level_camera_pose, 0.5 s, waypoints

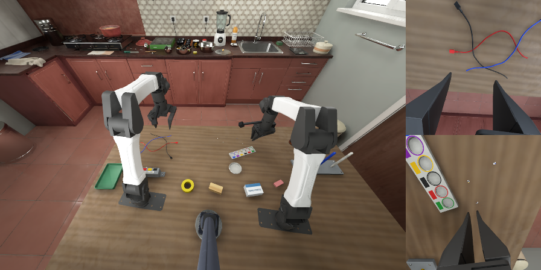R 288 602 499, 2 100 1, -19 0 98, 13. L -217 522 515, 0 100 -1, -99 0 13, 75. Camera 643, 0 75 66, 100 0 0
R572650375502600501481500598013 L446631379500600499401500513075

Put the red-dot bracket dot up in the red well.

R571652374544589510479500598012
